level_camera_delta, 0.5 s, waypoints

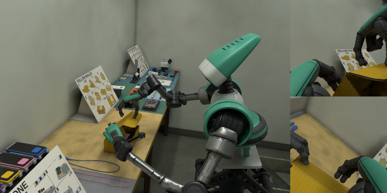R -55 569 1301, -7 100 2, -97 -7 21, 51, tips 15 14 124, 24 79 125, 6 79 126, -10 40 66, -21 39 60. L -105 624 1211, -1 52 86, 59 69 -41, 27, tips 15 -25 124, 24 -68 126, 6 -67 125, -10 -41 64, -22 -39 58. Base. Camera 1540, 2 33 94, 100 -6 0

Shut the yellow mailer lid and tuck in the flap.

R500501500500500500499t499501501i500500500m500500500r500500500l499500500 L478494473480507511501t500500500i500500499m500498500r500500502l501500501 B500500500
